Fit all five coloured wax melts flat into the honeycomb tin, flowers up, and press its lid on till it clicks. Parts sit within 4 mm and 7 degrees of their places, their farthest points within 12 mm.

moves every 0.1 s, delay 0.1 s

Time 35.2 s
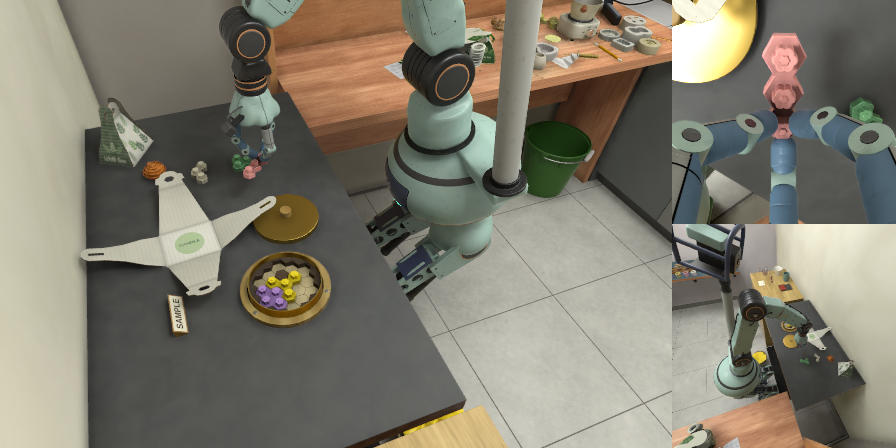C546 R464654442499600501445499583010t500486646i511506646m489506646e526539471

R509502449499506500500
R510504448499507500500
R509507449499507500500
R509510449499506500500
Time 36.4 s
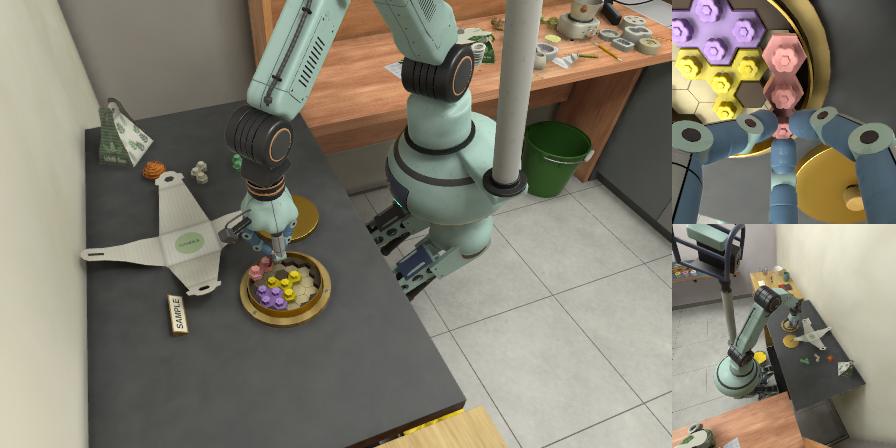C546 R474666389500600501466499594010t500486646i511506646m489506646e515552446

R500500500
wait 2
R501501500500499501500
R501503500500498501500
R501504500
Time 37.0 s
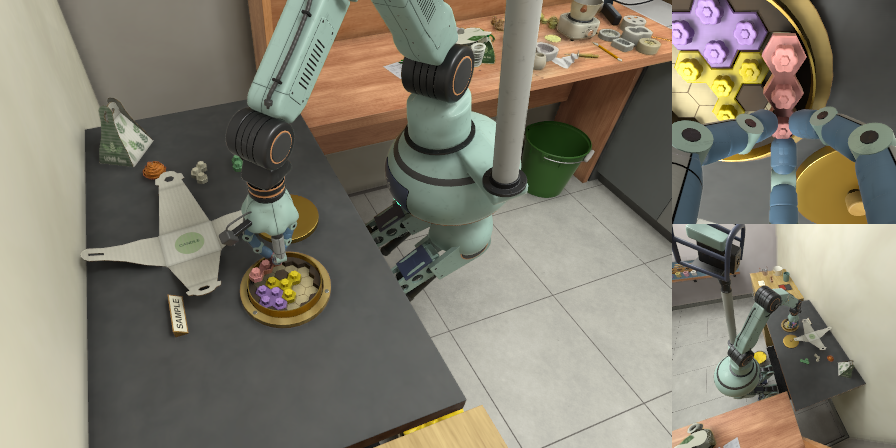C546 R474666389499600501465499594010t500486646i511506646m489506646e515552445

R501505500500499500500
R501505500
R500504500m509492495
R500504500
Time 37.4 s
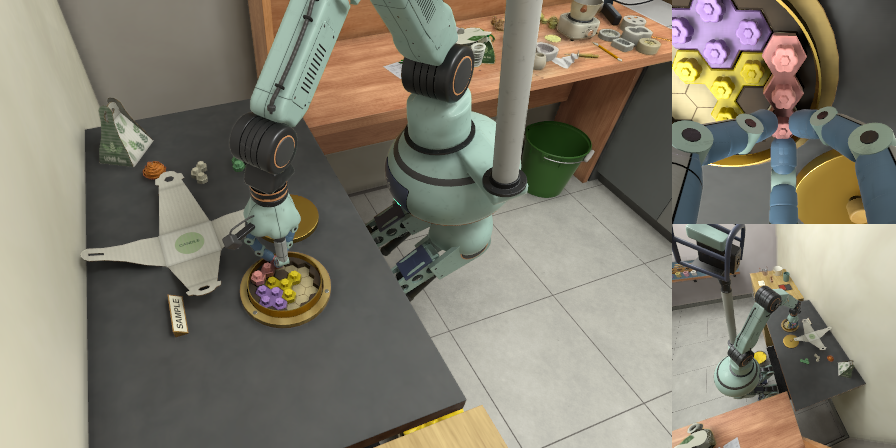C546 R474668389499600501464499593010t500486646i511506646m489506646e515552445

R500504500
hold
hold
hold
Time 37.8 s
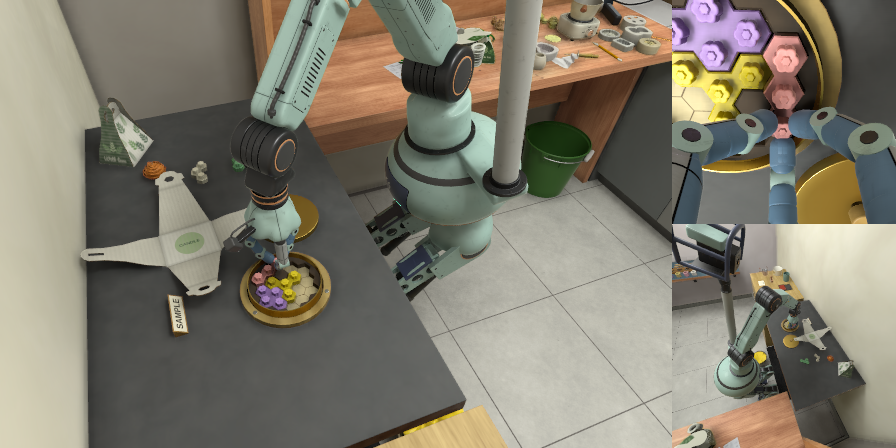C546 R474670389499600501464499593010t500486646i511506646m489505646e514553444

Rt500504498i495497497m505497497
Rt500501500i499500500m501500500
Rt500498500i502501500m498501500
hold
hold
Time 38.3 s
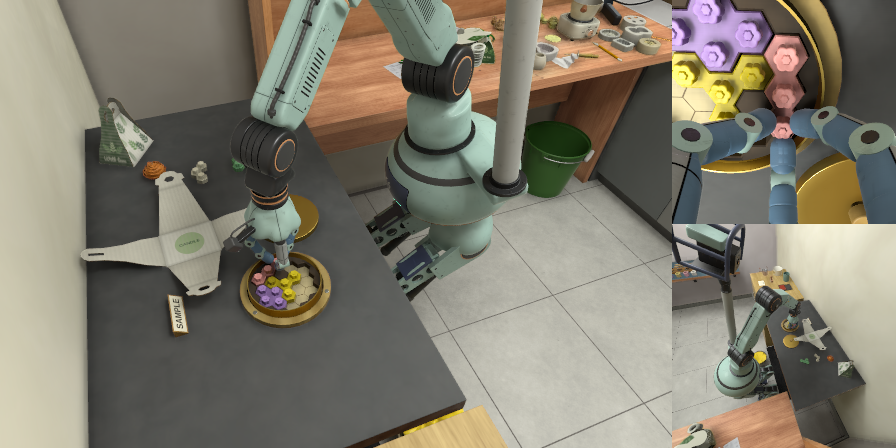C546 R474670389499600501464499593013t500484646i512507646m488506646e514553444

hold
Rt500501500
R500499500
hold
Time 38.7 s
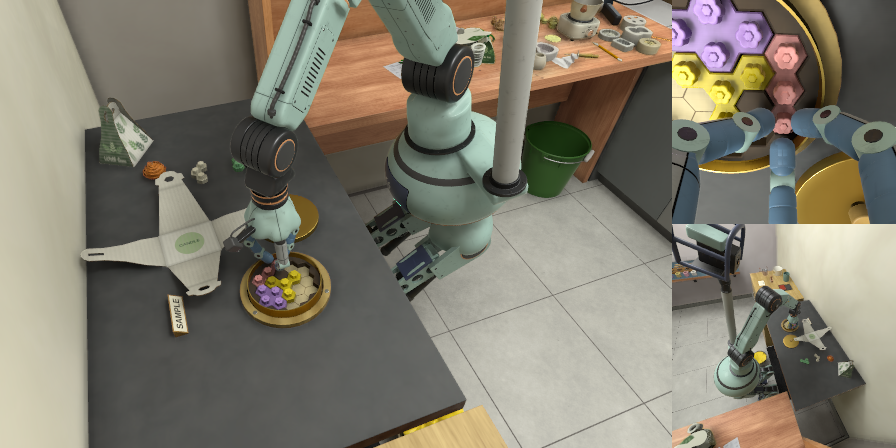C546 R474669389499600501464499593013t500485646i512507646m487506646e514552444

R500499500
R500499500
R500498500
hold
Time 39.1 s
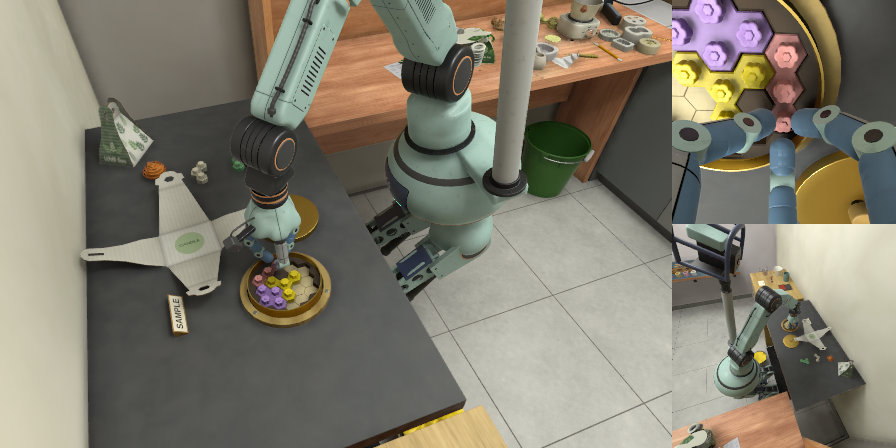C546 R474669389499600501464499593013t500485646i512507646m487506646e514552445

Ri501501500m499501500
Rt500499500
Ri502501500m499502500
Rt500499501
R500497500t500497501i502501501m498502501
R499492501
R496488507498499503500t500498500m498501500
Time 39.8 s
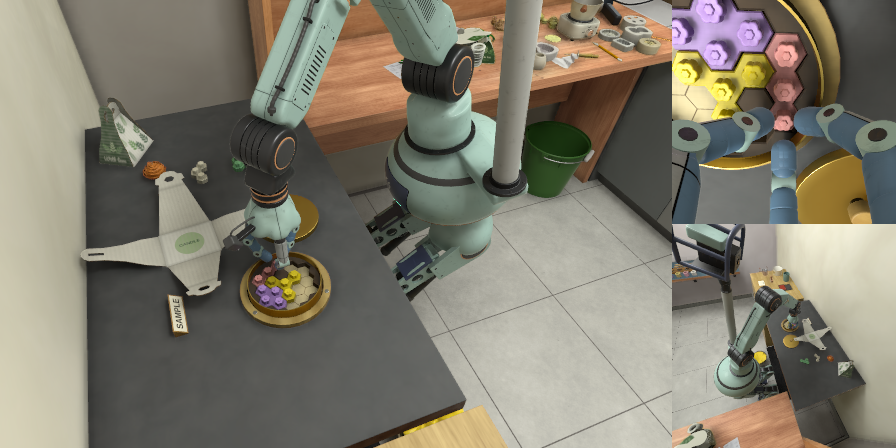C546 R474668389499600501464499593018t500483647i515509646m485509647e515552445

R491487516494497507500
R486487525491496510500
R481487532490496512500
R478489537491495512500i501500500
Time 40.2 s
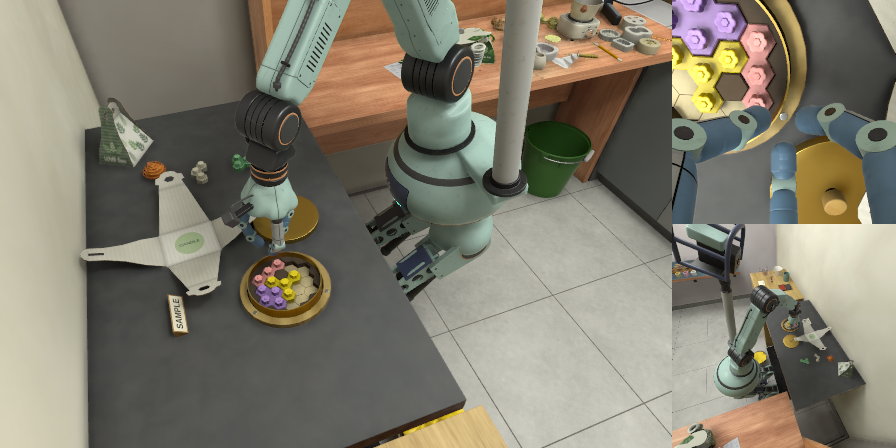C546 R469662397487599490460504591020t500481647i515509647m484509646e521544457

R475492541495494510500
R472495542499494508500
R471497543502495506500
R471499544504495504500
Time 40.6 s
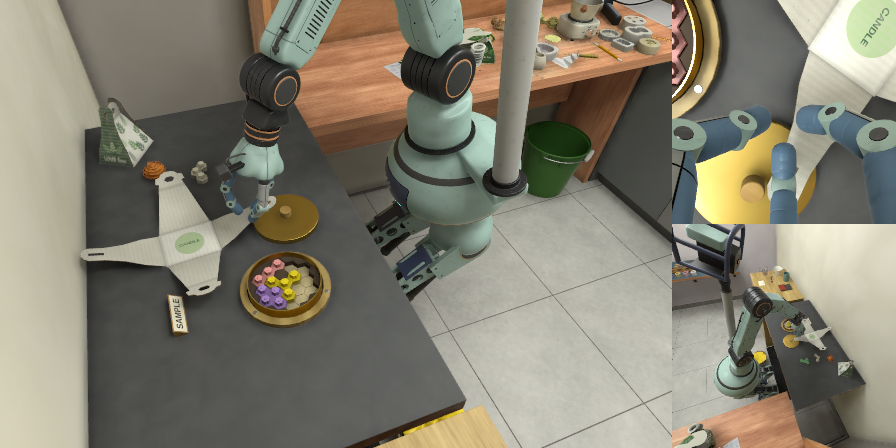C546 R457659415475595482451503587021t500481647i516509647m484509646e524540467

R471500544506495504500
R471500544506495503500
R471500543506495502500
R471502544506495500500
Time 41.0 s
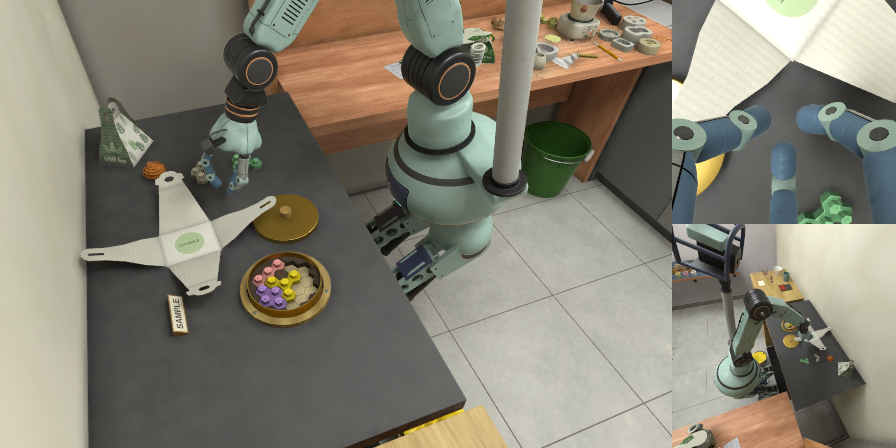C546 R445658434471595487445495583021t500481647i516509647m484509646e521541470

R470504544507495497500
R471507541507495493500
R474509536507495488500
R477510532507495486500
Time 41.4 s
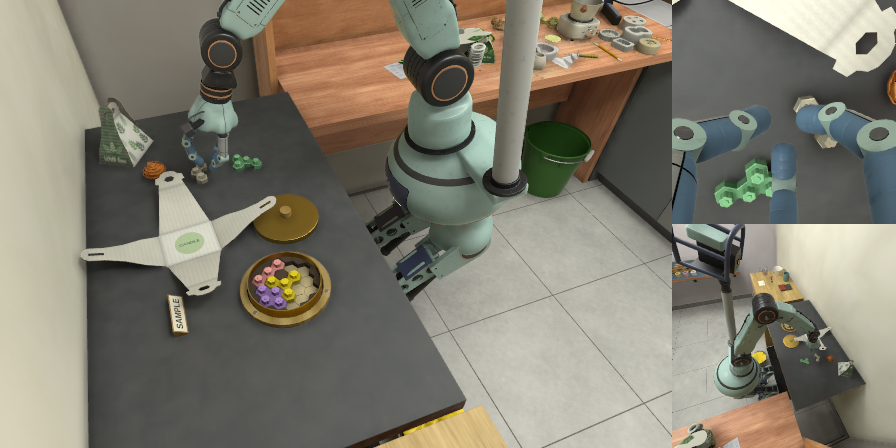C546 R432661453480598493438492578021t500481647i516509647m484509646e509546472

R480511527506496485500
R486512519504498488500
R492512510502499494500
R497508504
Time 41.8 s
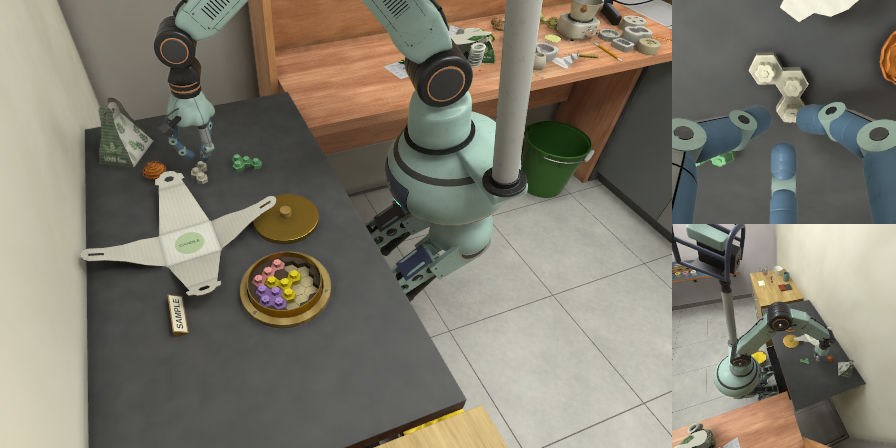C546 R425666464499600500433500574021t500481647i516509647m484509646e497555472

R500503501501500500500
hold
hold
hold
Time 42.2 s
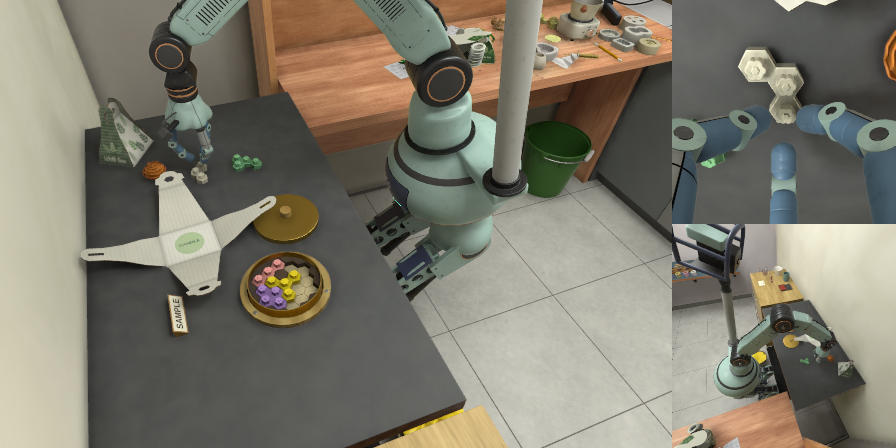C546 R425667464500600501433500574021t500481647i516509647m484509646e497556472

R500505500499500500500
R499510500
R499511500
R500510500
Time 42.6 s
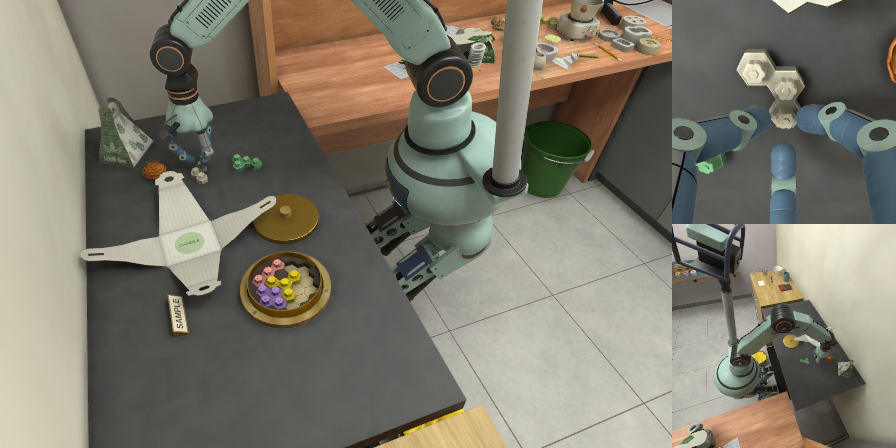C546 R425670464500600500433500574021t500481647i516509647m484509646e495557472

R500506500
R500502500
hold
Rt500505500i495497500m504498500
hold
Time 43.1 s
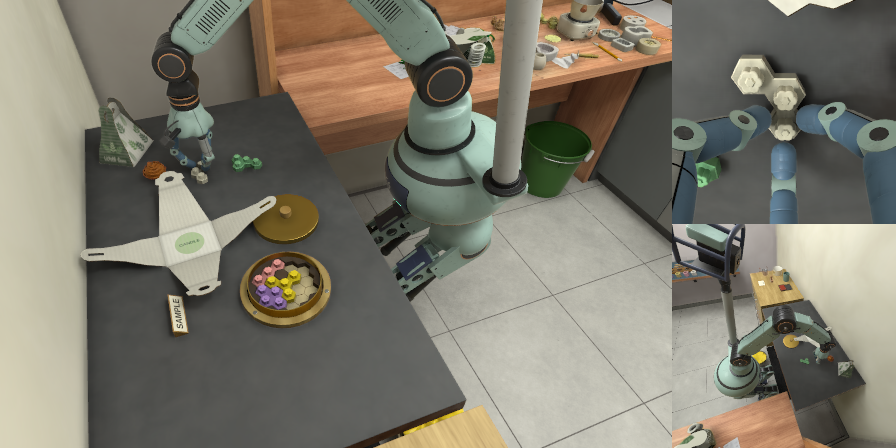C546 R425672464500600500433500574021t500482647i516509647m484509646e494558472

Rt500505500i495497500m504498500
Rt500505500i494497499m504498500
Rt500501499i497499498m501499499
Rt500504497i493496496m506497496
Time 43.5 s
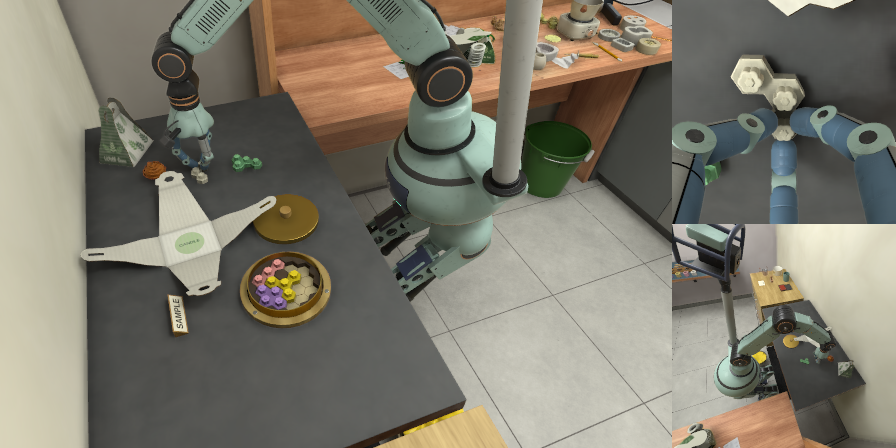C546 R425672464500600500433500574011t500487647i511506648m487508647e494558472

Rt500508495i489494493m511494493
Rt500510495i488493493m513493493
Rt500509496
hold
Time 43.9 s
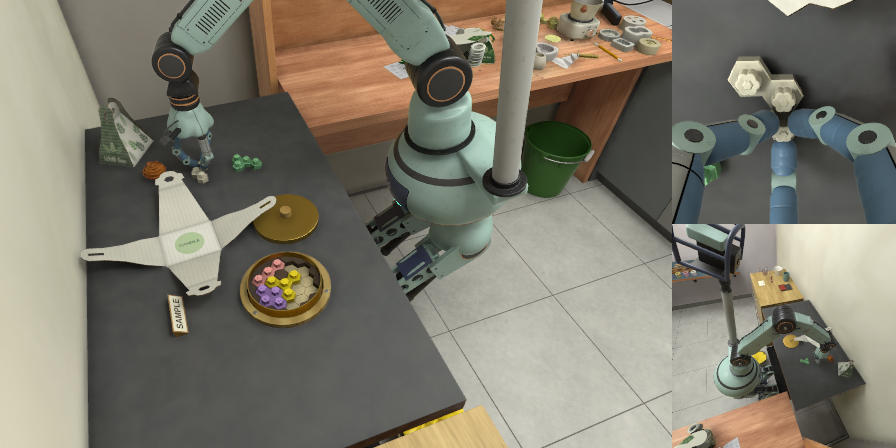C546 R425672464500600500433500574010t500488646i511506646m488507646e494558472

Ri487494493
hold
hold
R500495500
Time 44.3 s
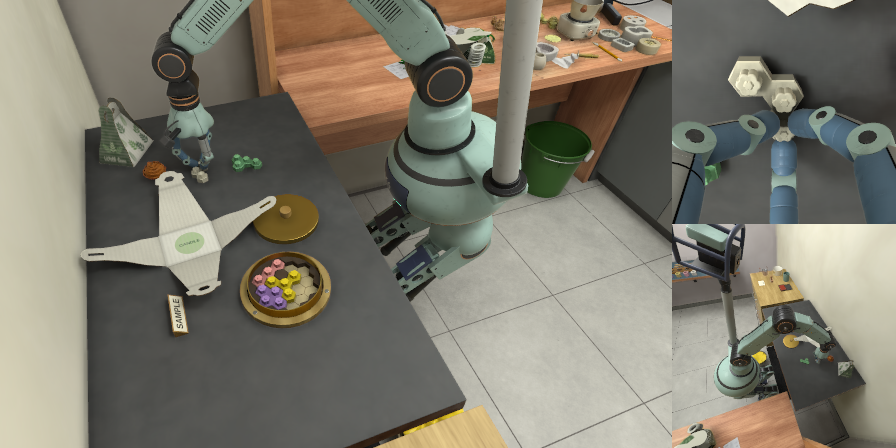C546 R425672464500600500433500574010t500488646i511506646m488507646e494558472

R501489499499499500500
R504483495499493500500
R508480489500486499500
R513481482500477499500
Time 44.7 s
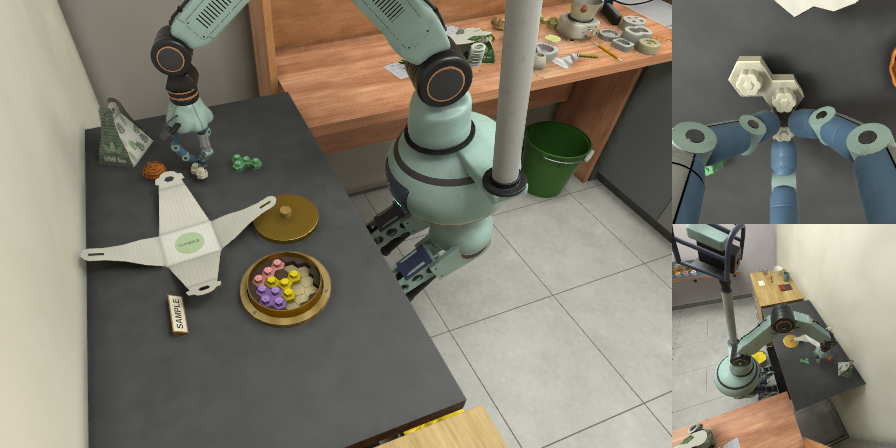C546 R426667463500600499427501569010t500488646i511506646m488507646e498554472

R517484478500471500500
R519486476500469500500
R519487476500468499500
R518489476499467499500
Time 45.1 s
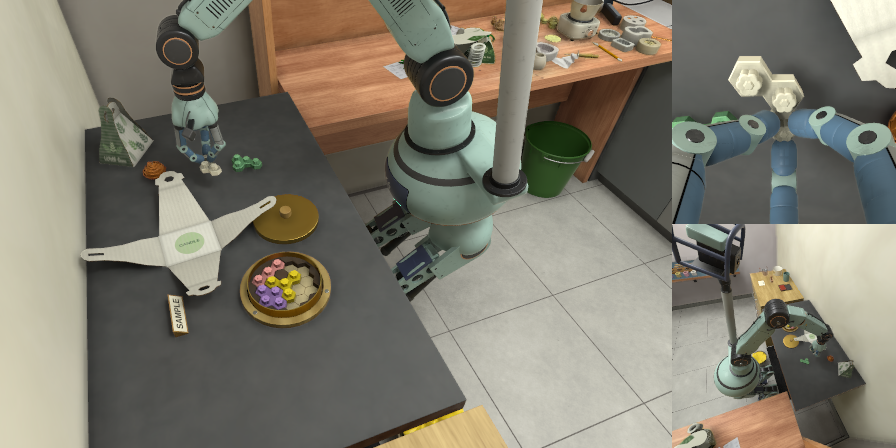C546 R433660453500600499405501532010t500488646i511506646m488507646e505550469

R518491475499467499500
R519494476499468499500
R519496476499468500500
R518498476499468500500
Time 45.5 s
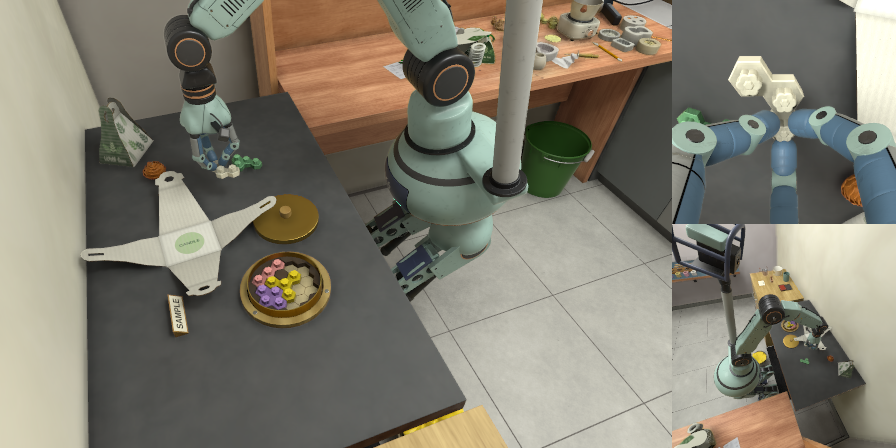C546 R442656442501600499402501482010t500488646i511506646m488507646e511547467

R519499475499468499500
R518500475499468499500
R519500475499467500500
R519500476499468500500
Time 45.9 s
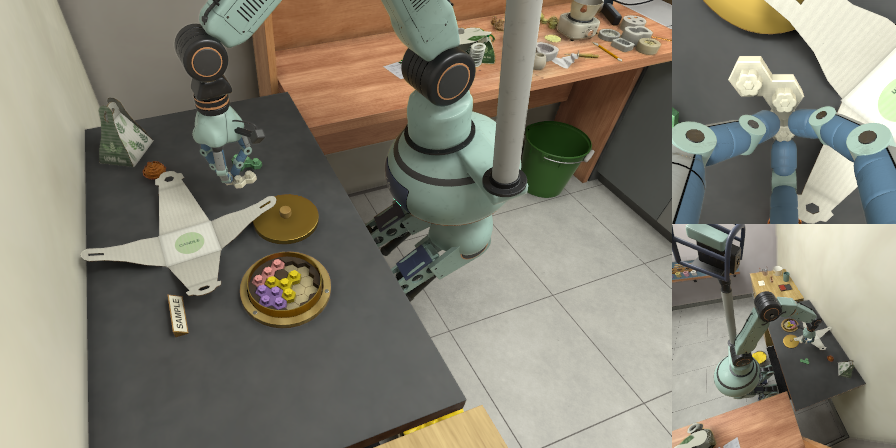C546 R450656431502600499422501437010t500488646i511506646m488507646e514545464

R518499476499468499500
R518500476499468499500
R518500476499468500500
R519500475499468500500
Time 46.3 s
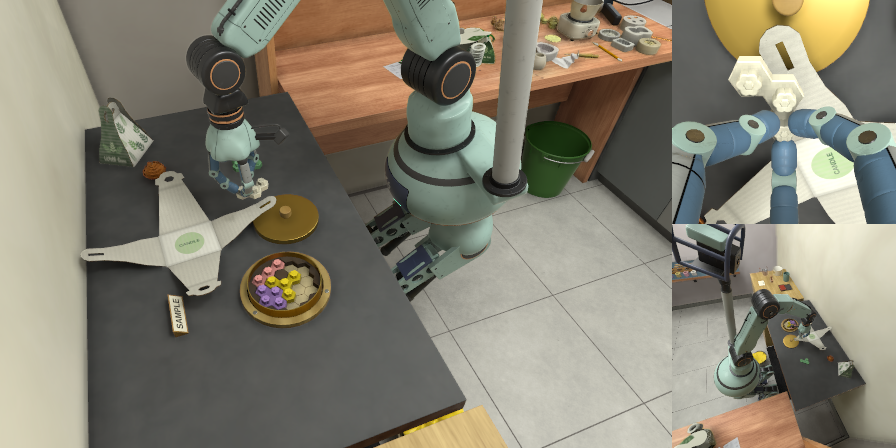C546 R458656420503600499461500408010t500488646i511506646m488507646e516545462

R519499475499468499500
R519500475499467499500
R518500476498468500500
R518500476498468500500
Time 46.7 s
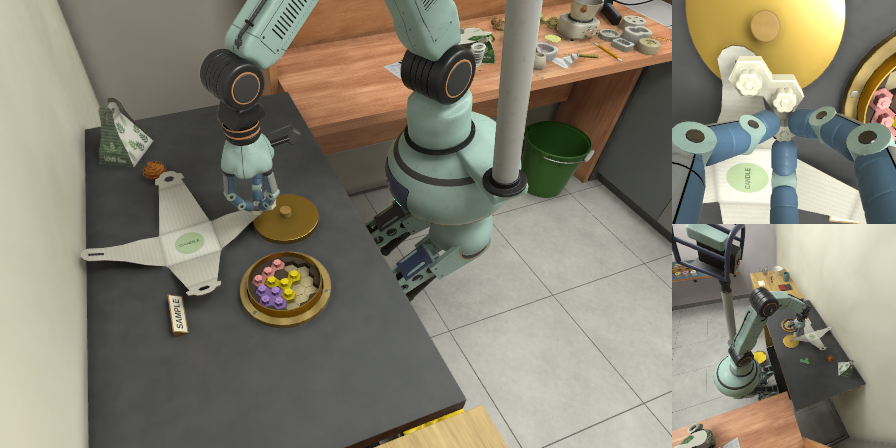C546 R466656409503600499510499400010t500488646i511506647m488507646e518545458

R519501476499468499500
R519503476499468499500
R519504476498468500500
R518505476498468500500
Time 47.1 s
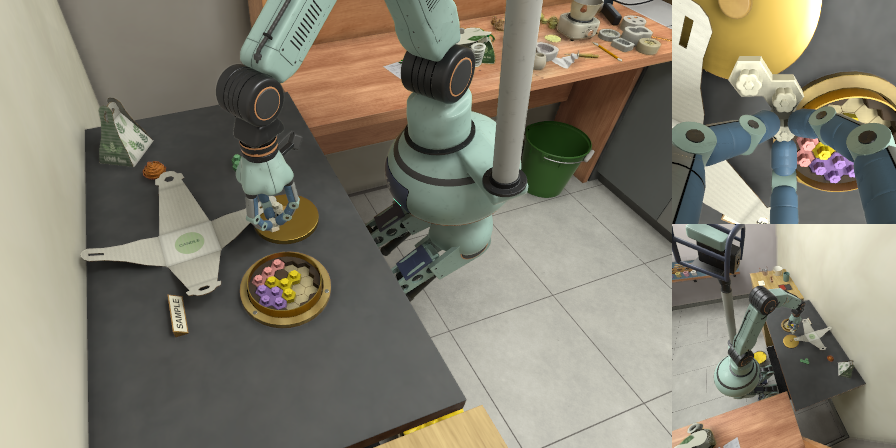C546 R475657399504600499555497417010t500488646i511506646m488507646e519546454

R519507475498467499500
R518509475498468499500t500508497i486495493
R518510476498469500500
R516510479498473500500
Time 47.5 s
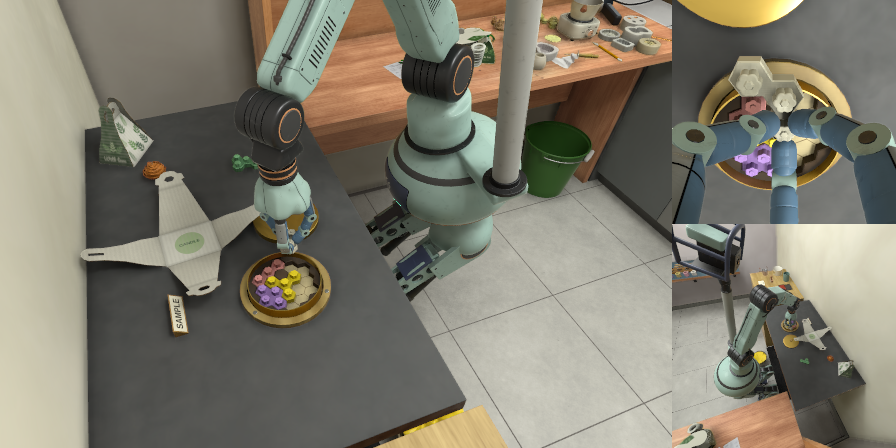C546 R483660388505600499588495453010t500488646i511506647m488507646e519548448

R513509483499477500500
R508509490499485500500
R504509495499493500500
R501506499
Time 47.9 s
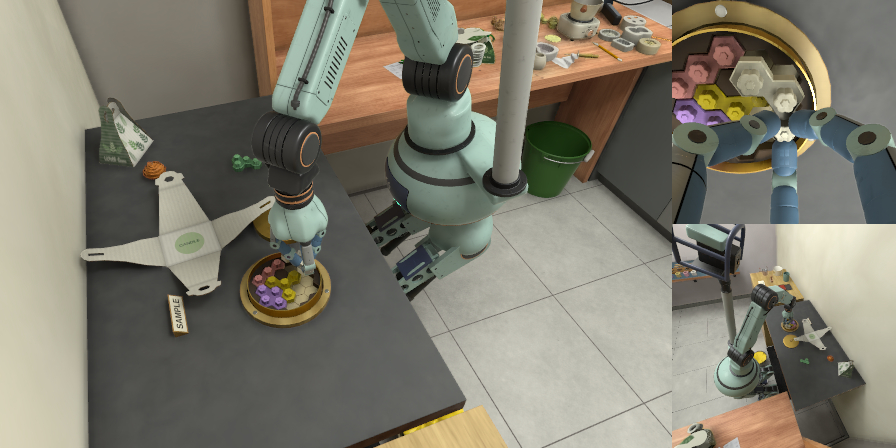C546 R488664381505600499598495481009t500488646i510507647m488507646e519551443

R500502500
hold
hold
R500501500
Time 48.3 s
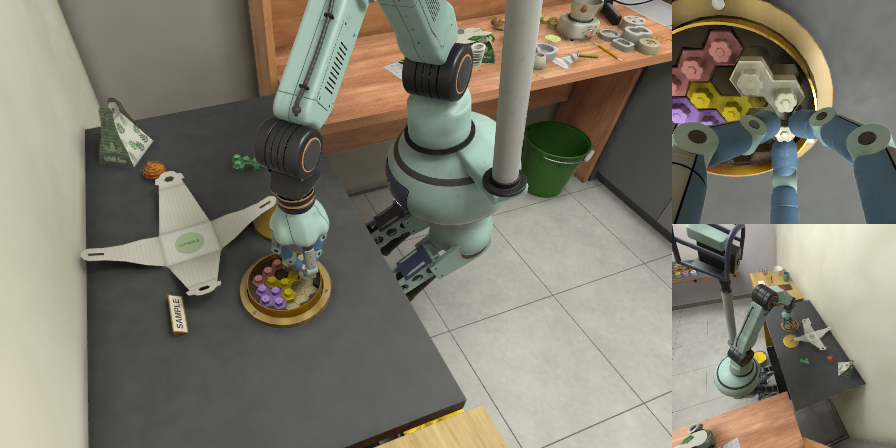C546 R488665381505600499598495481009t500488646i510507647m488507646e519551443

R500503500501500499500
R500504501501499499500
R500505501501499499500
R500505501501499500500
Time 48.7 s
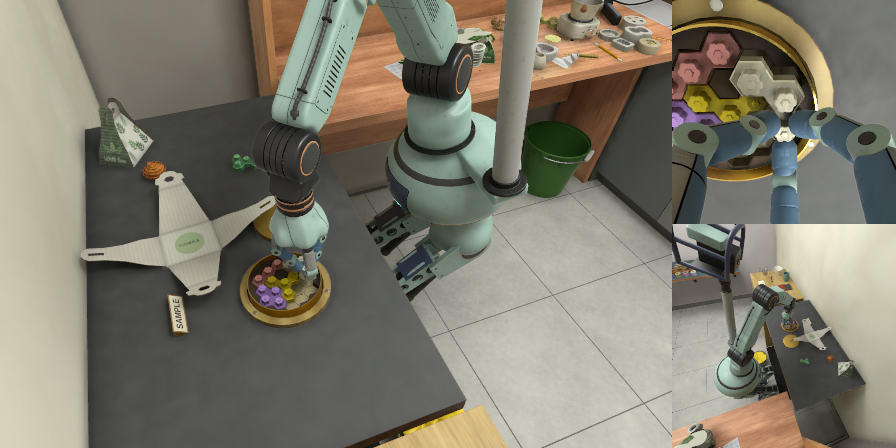C546 R488667381506600500598494482009t500488646i510507647m488507646e518552442

R500505500501499500500
R500505500
R500505500
R500504500
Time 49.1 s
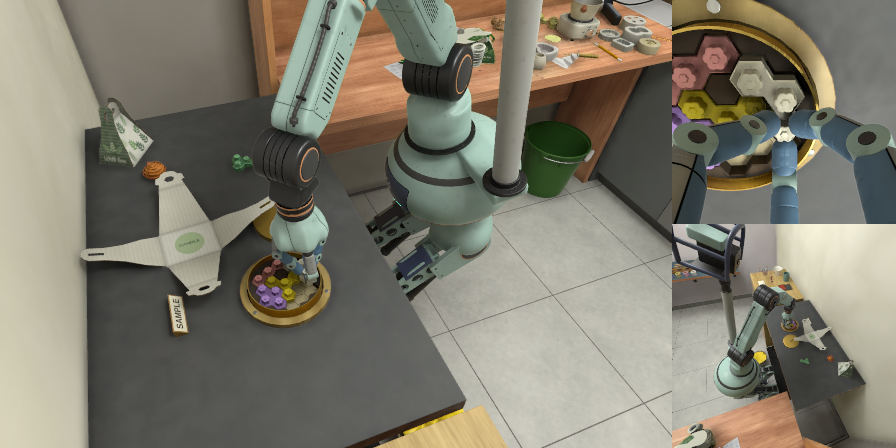C546 R488669381506600501598494483009t500488646i510507647m488507646e517553441

hold
hold
Rt500505497i490495494m510495495
Rt500502499i497498498m503498498
Rt500499500i501501500m499500500
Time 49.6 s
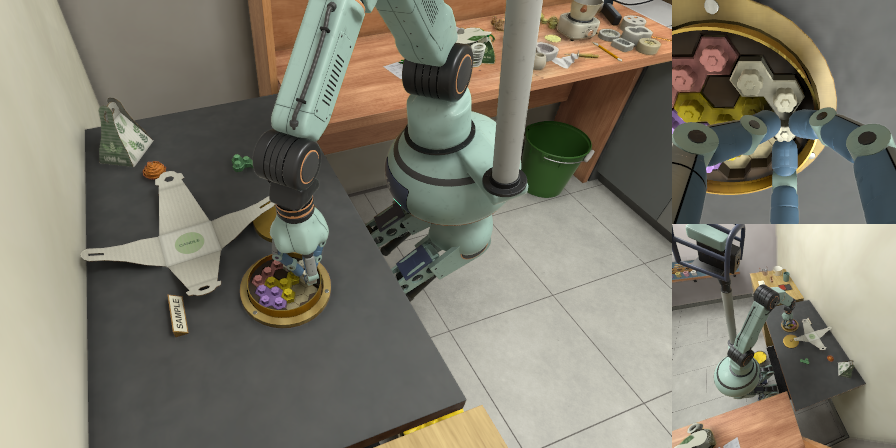C546 R488669381506600501598494483010t500488646i511507647m488508646e517553441

Rt500497500i503502500m497501500
Rt500497500m498501500
hold
Rt500497501m501500500
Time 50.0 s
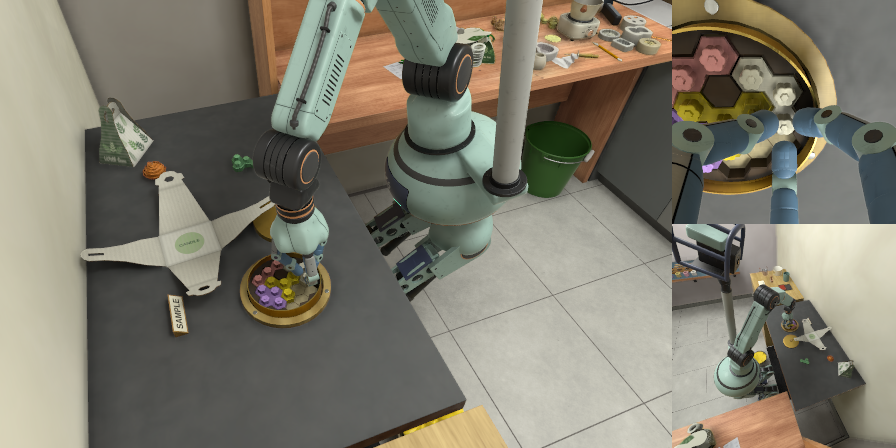C546 R488669381506600501598494483015t500487646i513508647m485509646e517553441

R500499500
Rt500497501m501499500
Rt500497501
R500499500
hold
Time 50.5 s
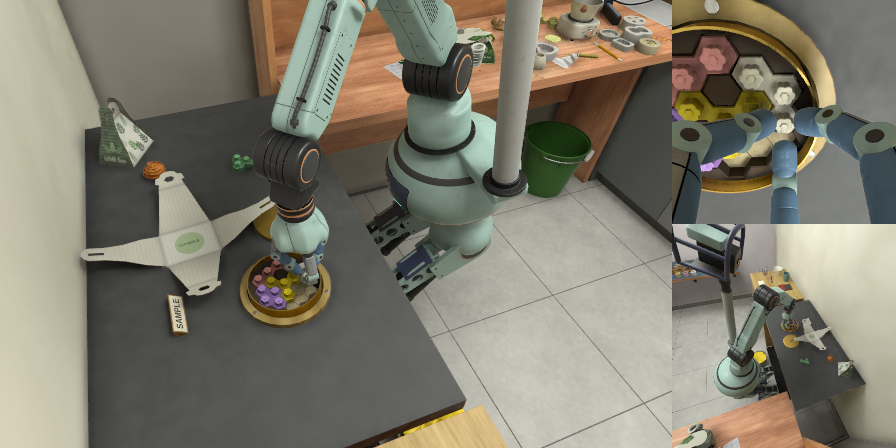C546 R488669381506600501598494483015t500485646i514508647m486508646e517553441

R500498501
hold
R500500500
Ri501500500
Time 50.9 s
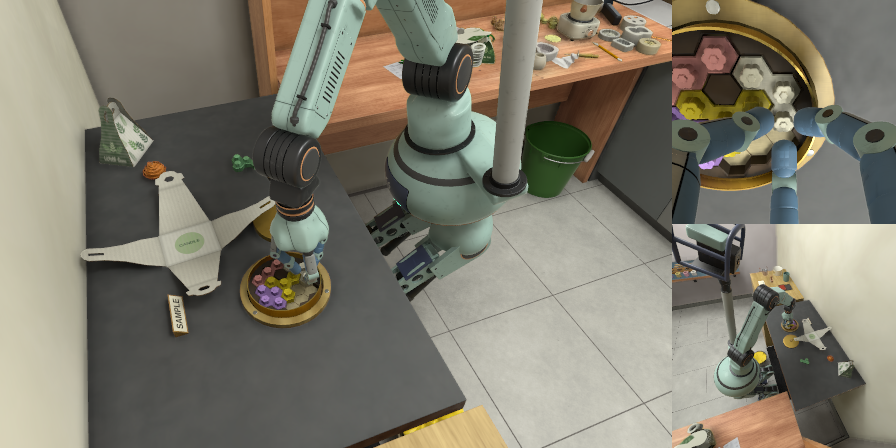C546 R488668382506600501598494483016t500483647i514508647m486508646e517552441

hold
R500499500t500496500i504502500m497502500
R499495501500501500500
R499491503499502501500
R496489511496506505500m498501500
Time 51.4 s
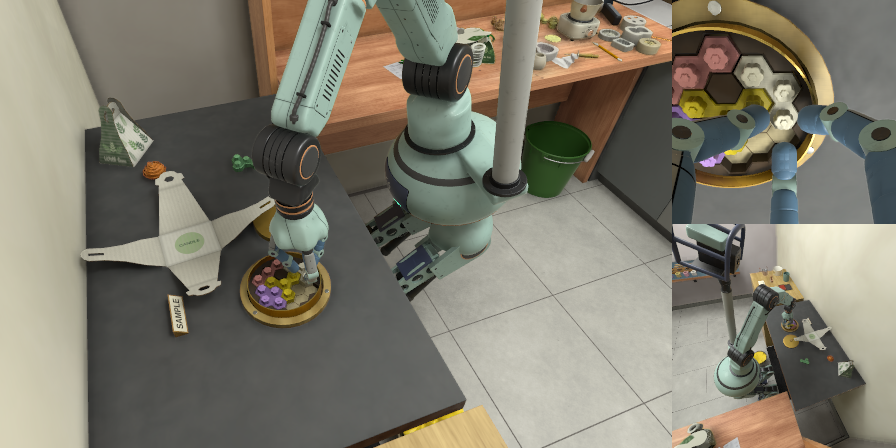C546 R488666382506600500598495482024t500480647i517510647m484510646e518551443

R492489520493511508500
R488488529489516511500
R485487537487520512500
R482489544488524510500
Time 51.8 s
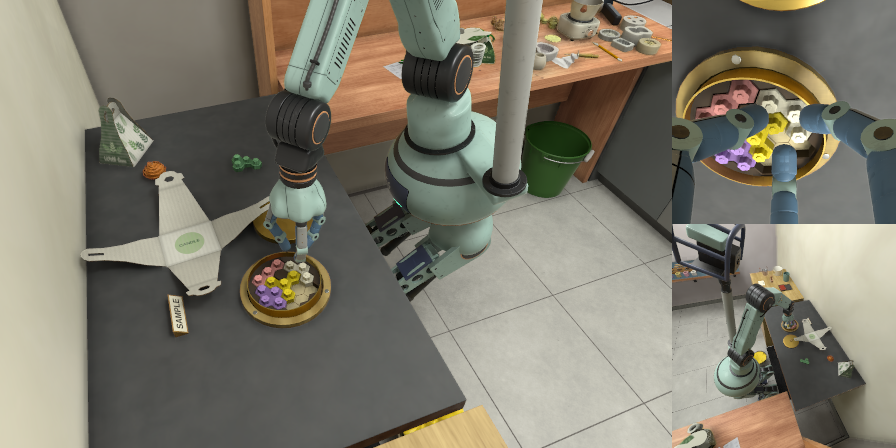C546 R482661394489598486591505460025t500479647i518510647m482510646e525542458

R478492550489527506500
R477495551493529502500
R476497552496530499500
R475500552497529498500
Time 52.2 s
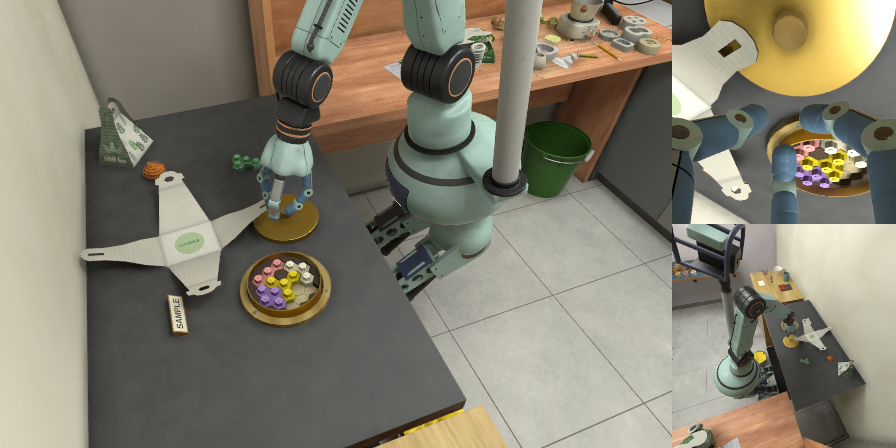C546 R472658416476595481565501424025t500479647i518510647m482510646e531537471

R475500553497530497500
R475500553498530497500
R474501553498530497500
R474504552498530495500
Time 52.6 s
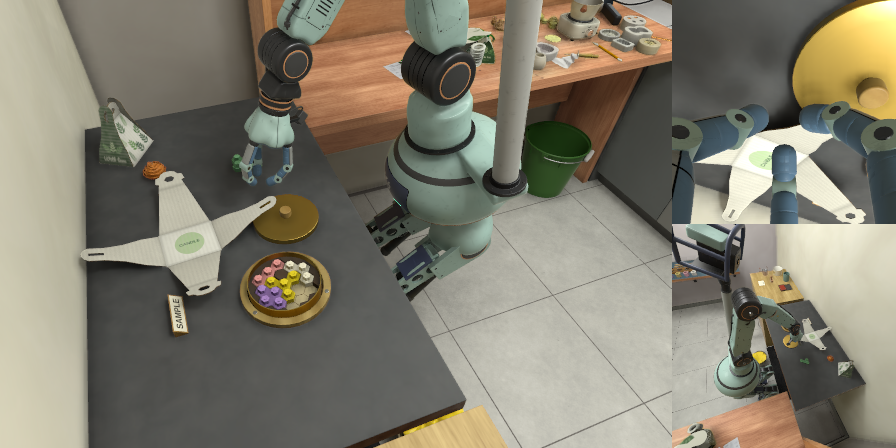C546 R462658437474596487531495405025t500479647i518510647m482510646e532536474

R474506552500529491500
R476509548502527487500
R479512541503523484500
R482513532503518485500
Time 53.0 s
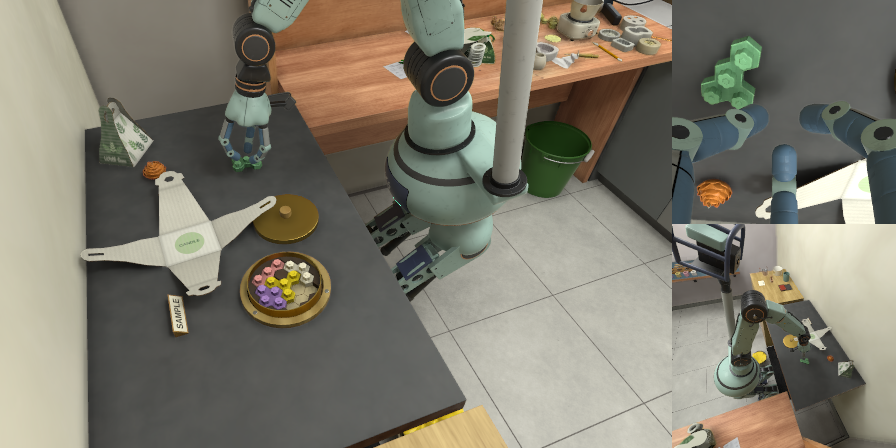C546 R451662461488599496484494401025t500479647i518510647m482510646e521540474

R487511523503514488500
R493511514503509493500
R497510505
R499506501501501499500
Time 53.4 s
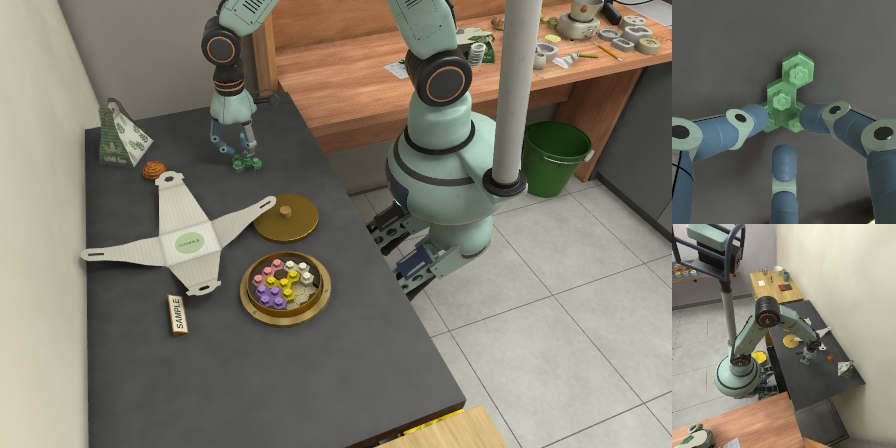C546 R448667468500600500470500405025t500479647i518510647m482510646e511545474

hold
hold
hold
R498505500499499501500
R497509500
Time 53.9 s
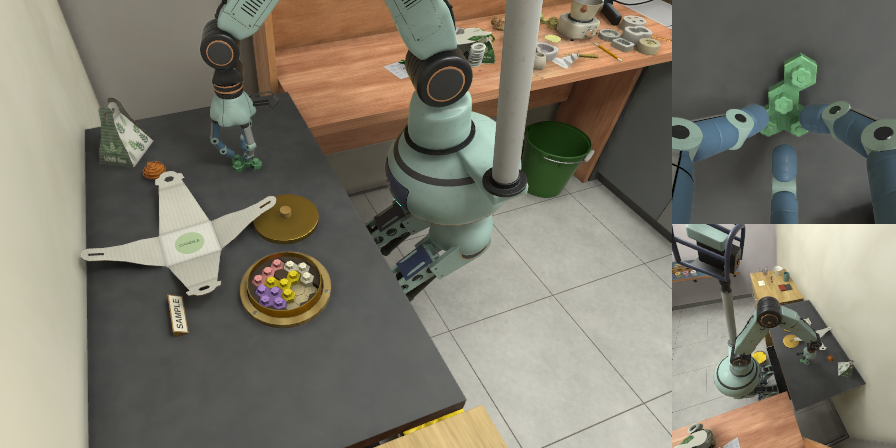C546 R448668468500600500470500405025t500479647i518510647m482510646e510546474

R498511501
R499510500
R500506500
hold
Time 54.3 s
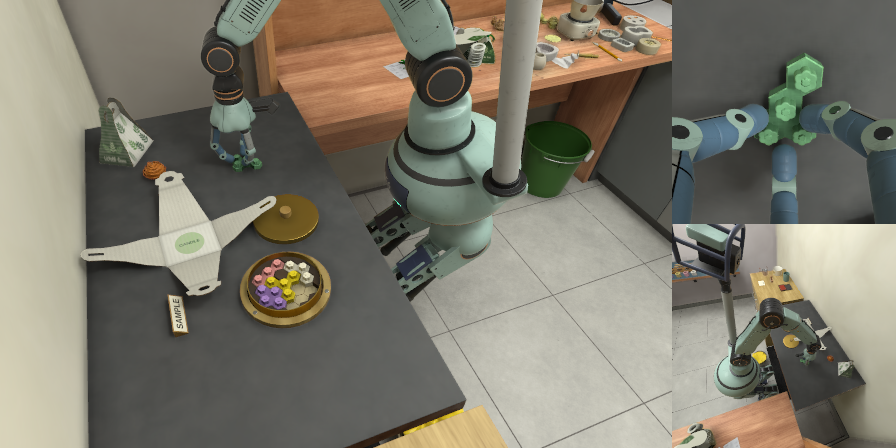C546 R447672468500600500470499405025t500479647i518510647m482510646e508547474

hold
R500500500t500505500i495497500m504498500
hold
Rt500505500i495497500m504498500
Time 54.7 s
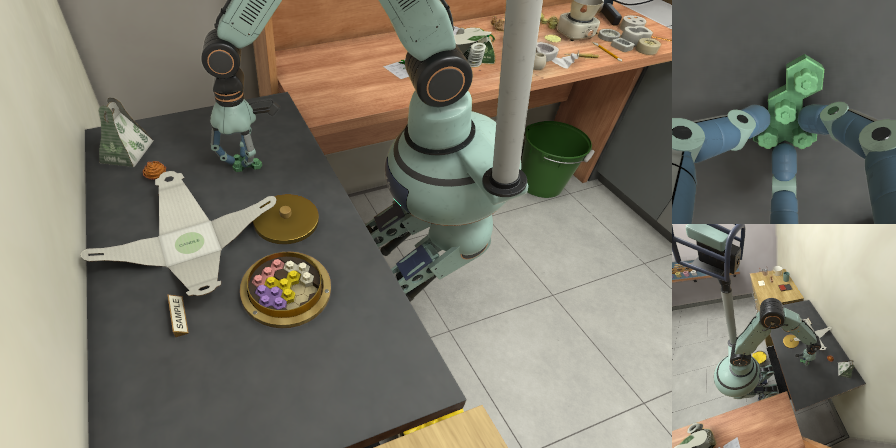C546 R447672468499600500470499405019t500483647i515509647m485509647e508547474

Rt500505500i499499500m500499500
Rt500505500
Rt500502498i495497497m504498498
Rt500505497i490494495m509495496
Rt500509495i486491492m514492493
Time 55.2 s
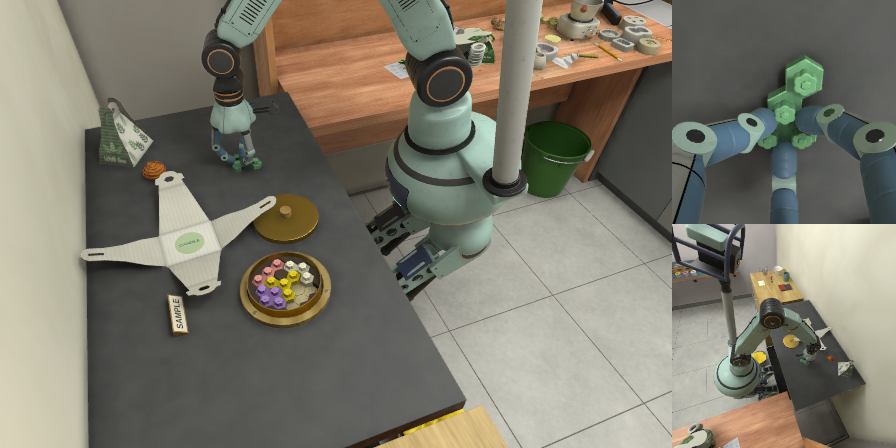C546 R447672468499600500470499405017t500485647i515509647m484509647e508547474

Rt500510495i485491492
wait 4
R500501500
hold
hold
R500496500
R500489499500501500500
R503482491500506500500
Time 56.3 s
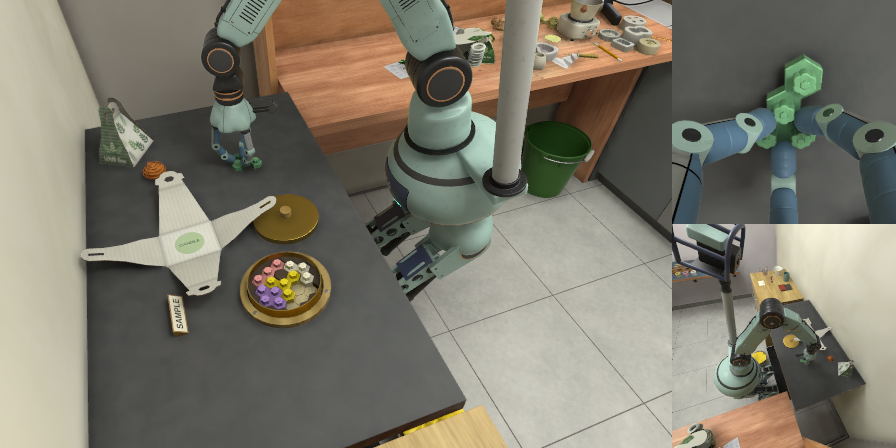C546 R447670468499600499470499405017t500485647i515509647m485508647e509546474

R508478481500511500500
R514477468500519500500
R518477458500526500500
R521481450500530500500
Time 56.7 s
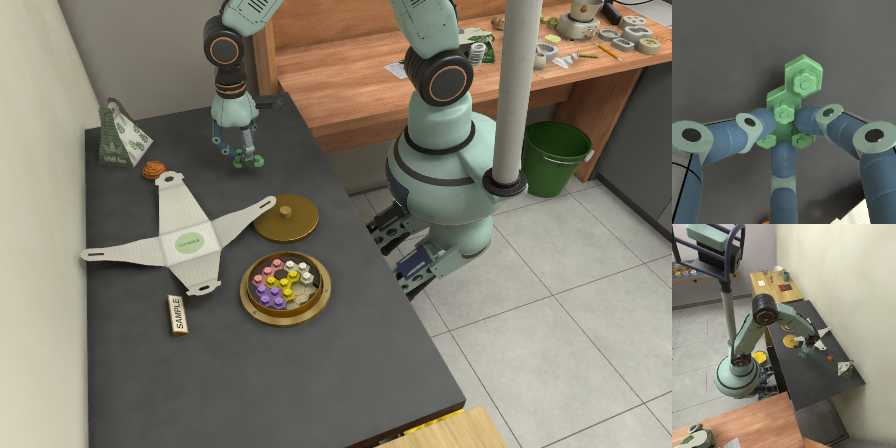C546 R451662458499600500450499413017t500485647i515509648m485508647e515543473

R523487445499533500500
R523493444499534499500
R523497445499534499500
R523499444499534500500
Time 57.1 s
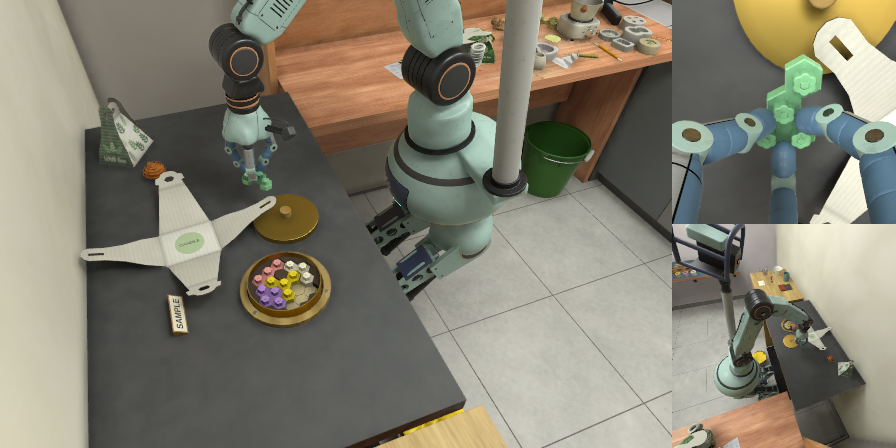C546 R462656431499600500411500454017t500485647i515509648m485508647e522541467

R524500445499533500500
R524501444499533500500
R523501443499534500500
R523503444499534500500
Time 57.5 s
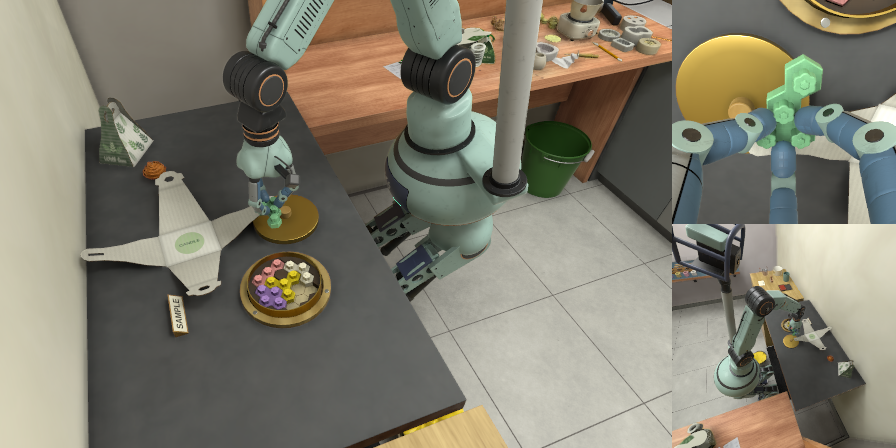C546 R473656406499600501400499502017t500485647i515509648m485508647e521543459

R524506444498534500500
R522510447498532500500
R520512452499529499500
R517513460499524499500
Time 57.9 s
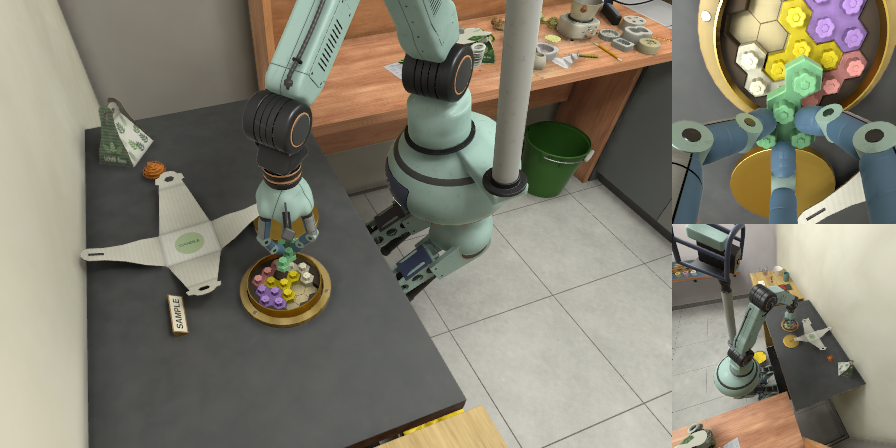C546 R483660383500600501413499548017t500485647i514509648m485508647e519549446

R513513470499518500500
R507512482499511500500
R503511492499505500500
R501507497499502500500
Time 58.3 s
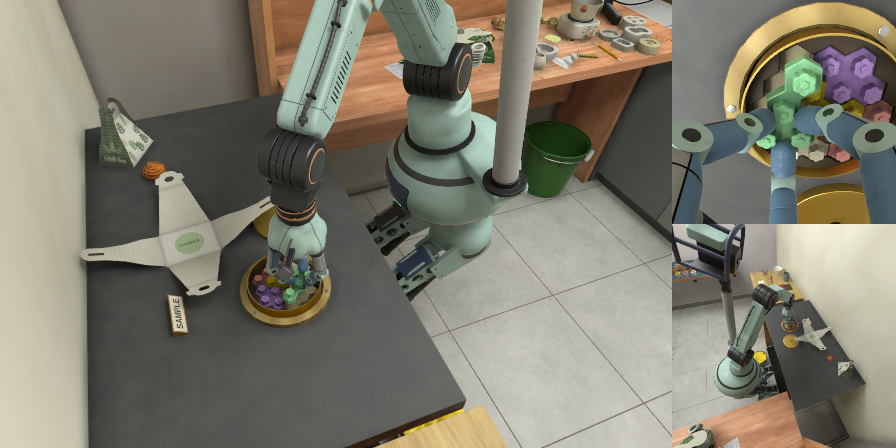C546 R486665374500600500423500564017t500485647i514509648m485508647e519553439

hold
hold
hold
R500501501
R501502501
